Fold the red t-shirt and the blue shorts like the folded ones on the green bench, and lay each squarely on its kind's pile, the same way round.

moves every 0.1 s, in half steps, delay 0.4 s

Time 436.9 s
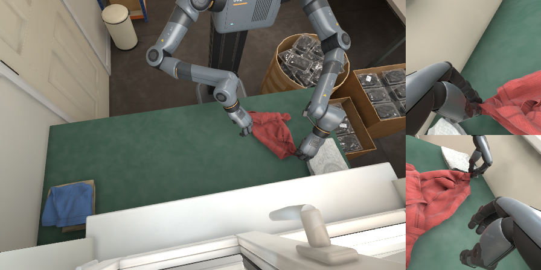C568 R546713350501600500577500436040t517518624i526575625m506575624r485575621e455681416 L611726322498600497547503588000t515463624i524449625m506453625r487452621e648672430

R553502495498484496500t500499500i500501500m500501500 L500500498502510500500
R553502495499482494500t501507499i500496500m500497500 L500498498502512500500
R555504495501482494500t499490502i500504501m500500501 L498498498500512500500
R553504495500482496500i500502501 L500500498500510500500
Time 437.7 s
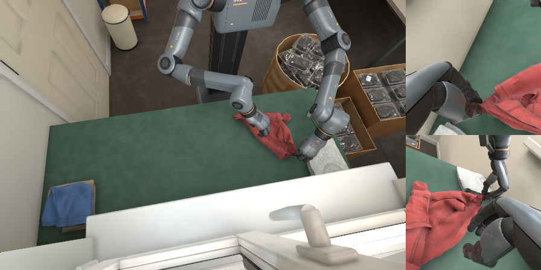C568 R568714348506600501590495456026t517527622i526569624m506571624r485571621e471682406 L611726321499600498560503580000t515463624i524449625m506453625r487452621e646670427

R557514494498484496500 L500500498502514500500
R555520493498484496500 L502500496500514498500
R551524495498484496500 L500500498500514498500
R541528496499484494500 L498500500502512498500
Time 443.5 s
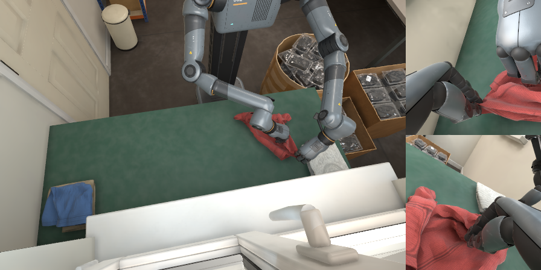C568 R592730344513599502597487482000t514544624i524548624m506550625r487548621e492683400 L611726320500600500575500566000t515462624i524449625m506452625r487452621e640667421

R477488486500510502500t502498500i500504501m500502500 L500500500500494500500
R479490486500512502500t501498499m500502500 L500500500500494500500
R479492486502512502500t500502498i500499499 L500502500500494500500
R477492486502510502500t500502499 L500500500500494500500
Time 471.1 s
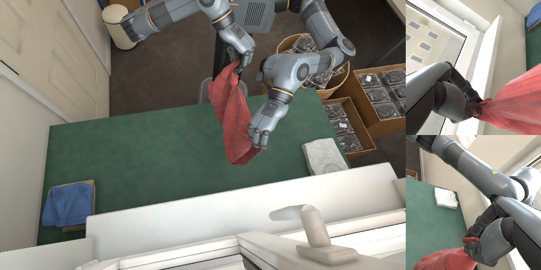C568 R532636369503599484583489446000t516532622i523546623m506547625r487548621e440641417 L543650306508590457568527568000t515462624i524449625m506453625r487452621e624647391

R514544501506518499500 L514546499504502500500e515512508
R514542499506518499500 L514544499504502500500
R514540499504518500500 L514542499506502501500
R516538502504518500500 L518538500506502501500
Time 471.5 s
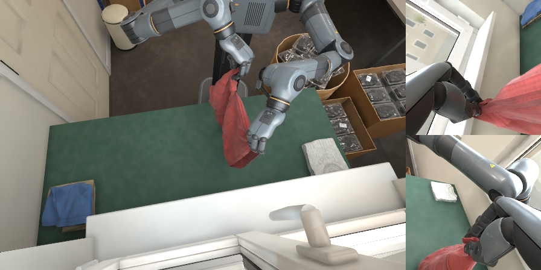C568 R533646369502599488575491435000t516532622i523546623m506547625r487548621e440645418 L545660305507591460569524568000t515462624i524449625m506453625r487452621e627651393

R522536504504516500500 L522534500504502500500
R526534505502516500500 L526532501504502500500
R532532503500514500500 L530530503504502500500
R536532504502514500500 L532530503504502500500
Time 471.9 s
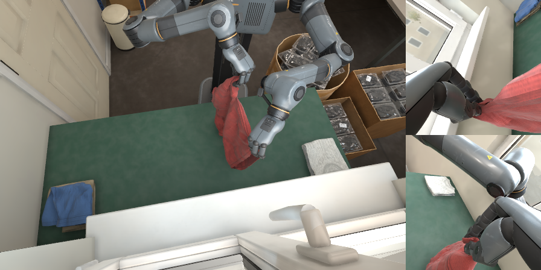C568 R537655369501600492566493425000t516532622i523546623m506547625r487548621e442647416 L548670305506593463570522568000t515462624i524449625m506453625r487452621e629654395

R540532506502514500500 L534528501504502500500
R542530506500516500500 L536528502504502500500
R544528504500516500500 L538528502504502500500
R544528504502514500500 L538526502504502500500
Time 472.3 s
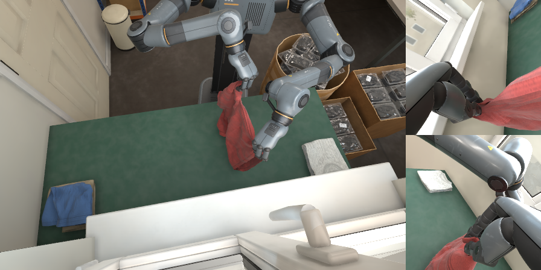C568 R543663369501600494557495418000t516532622i523546623m506547625r487548621e447650412 L554677306505594466571520568000t515462624i524449625m506453625r487452621e634657398

R542530506502512500500 L536528502506502501500
R540530506500512498500 L534528503
R538530504500512500500 L534528503504502498500
R536530506502510500500e536504485 L532526503
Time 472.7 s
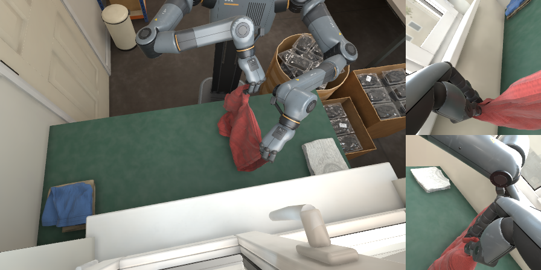C568 R552669370500600495547496412000t515532622i523546623m506547625r487549621e456652407 L561683307504595469572518567000t515462624i524449625m506453625r487452621e639659401

R538530506502508500500 L534526501504500500500
R538530506502508500500 L532526501504502500500
R538532504502508500500 L532528501504502500500
R538532504500508500500 L532528501504502500500
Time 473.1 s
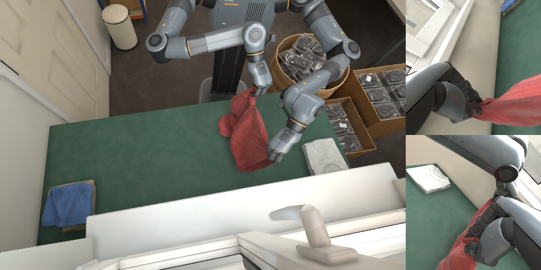C568 R561676371500600496539497408000t515532622i523546623m506547625r487549621e464655403 L569689307504596472573516567000t515462624i524449625m506453625r487452621e643660404

R538530506500508500500 L534524501504502500500
R538528506502508500500 L534524503504502500500
R536530506502508500500 L532524503504500500500
R534528503502508500500 L530524501504500500500
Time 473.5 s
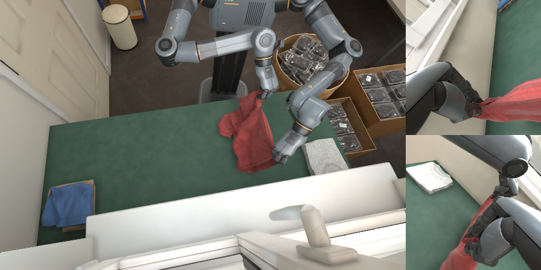C568 R569683372500600498533498406000t515532622i523546623m506547625r487549621e472657401 L576695308504597475573514567000t515462624i524449625m506453625r487452621e646660407

R528522503502506500500 L524518500
R520516504500504500500 L516512502502502500500
R510508503 L508506501
hold
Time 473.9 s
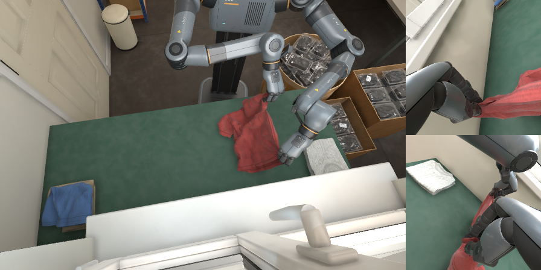C568 R577690373500600499527499404000t515532622i523546623m506547625r487549621e481660400 L583701309503598478574512566000t515462624i524449625m506453625r487452621e649661410

hold
hold
hold
hold
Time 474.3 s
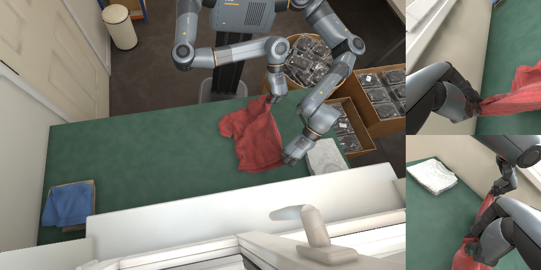C568 R581693373500600499525499403000t515532622i523546623m506547625r487549621e484660400 L586703309502598480574512566000t515462624i524449625m506453625r487452621e649661410

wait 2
L500500500
R500500500 L502500500
R508506501 L508506501
R516514502 L514512499502500498500
R524522502500498500500e520500498 L522518500502502498500
R530528503 L526520501502502500500
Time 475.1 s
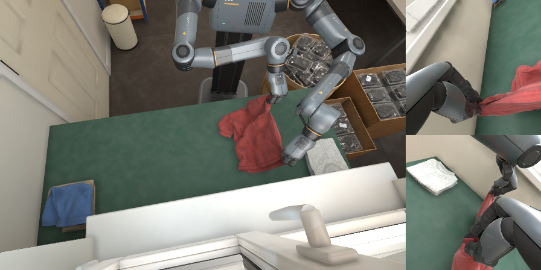C568 R581693373500600499525499403000t515532622i523546623m506547625r487549621e484660400 L586703309503598480574512566000t515462624i524449625m506453625r487452621e649661410

R534530503500498500500 L528524501504502500500
R534530503500496500500 L528524501
R534530503 L526524501502502500500
R532532503500498500500 L526524501504502500500
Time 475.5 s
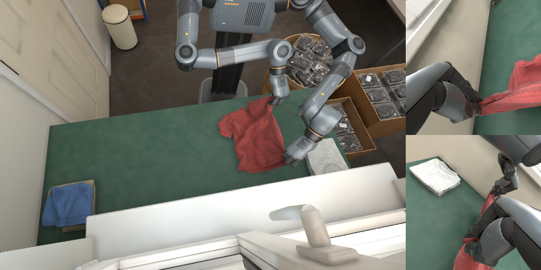C568 R586697373500600500526500403000t515532622i523546623m506547625r487549621e488661400 L591707309503598481575510566000t515462624i524449625m506453625r487452621e650661412

R534530503500496500500 L526524501504502498500e504496502
R534530503 L526524501502502498500
R534530503500498500500 L524524500502502500500
R534530503500496498500 L524524500504502500500
